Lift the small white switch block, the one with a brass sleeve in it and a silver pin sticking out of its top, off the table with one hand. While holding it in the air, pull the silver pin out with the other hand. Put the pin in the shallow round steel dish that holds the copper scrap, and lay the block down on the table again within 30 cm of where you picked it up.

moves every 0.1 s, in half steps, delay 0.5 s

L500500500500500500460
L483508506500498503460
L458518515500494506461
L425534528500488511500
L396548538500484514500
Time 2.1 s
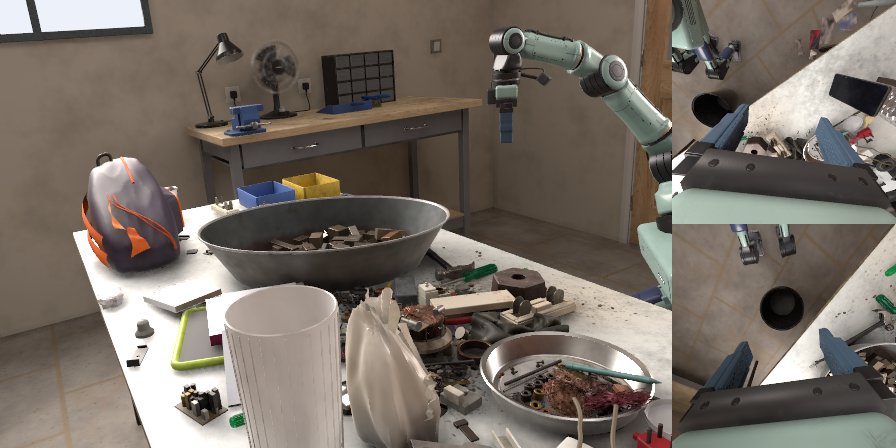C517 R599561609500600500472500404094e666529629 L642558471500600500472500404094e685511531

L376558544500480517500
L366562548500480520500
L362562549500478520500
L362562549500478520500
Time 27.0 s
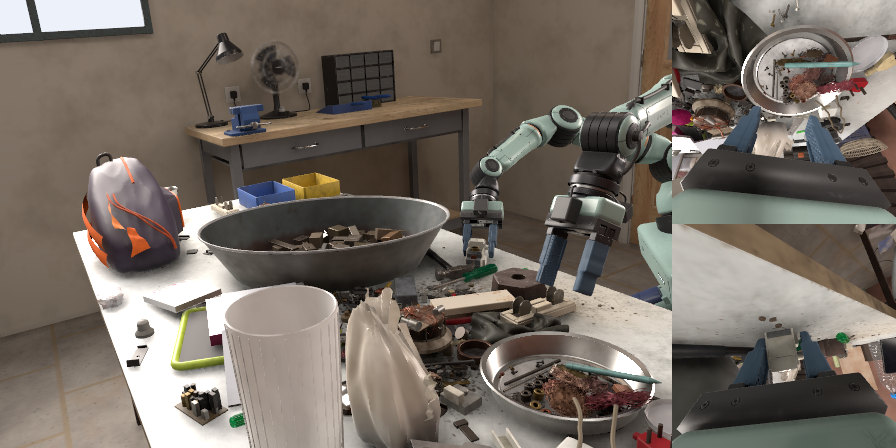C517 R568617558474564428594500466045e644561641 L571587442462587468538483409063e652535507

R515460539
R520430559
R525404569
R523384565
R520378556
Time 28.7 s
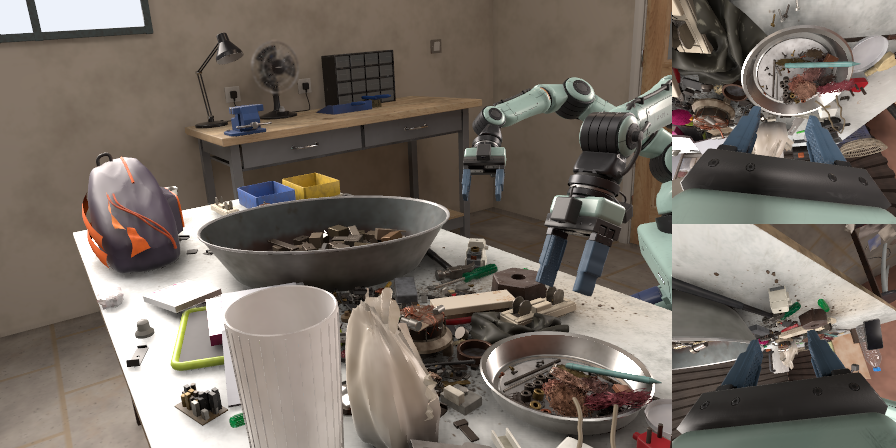C517 R574588575474564428594500466064e656544652 L571587442462587468538483409063e652535507

hold
hold
hold
hold
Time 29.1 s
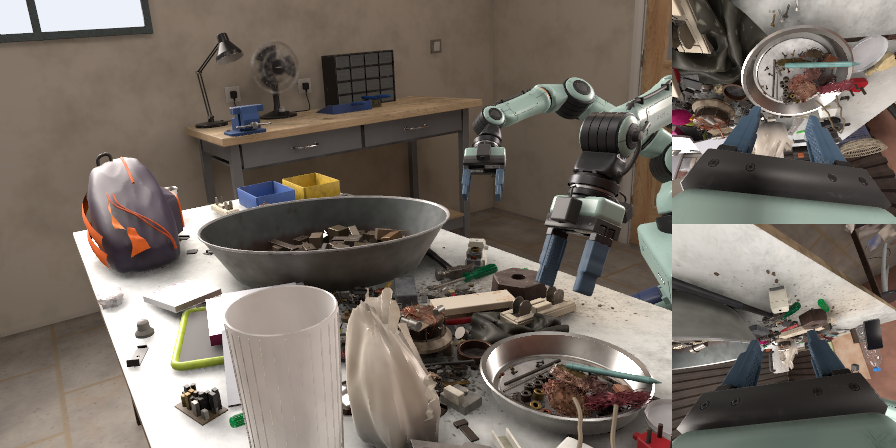C517 R574588575474564428594500466064e656544652 L571587442462587468538483409063e652535507

hold
hold
hold
hold
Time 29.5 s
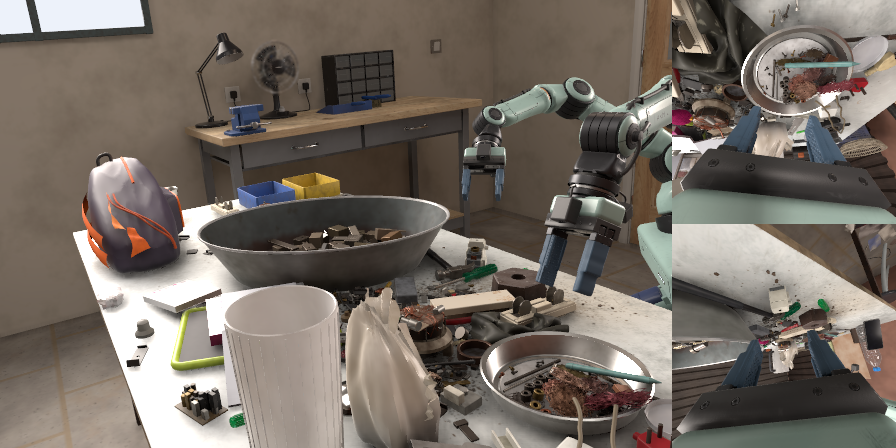C517 R574588575474564428594500466064e656544652 L571587442462587468538483409063e652535507

done
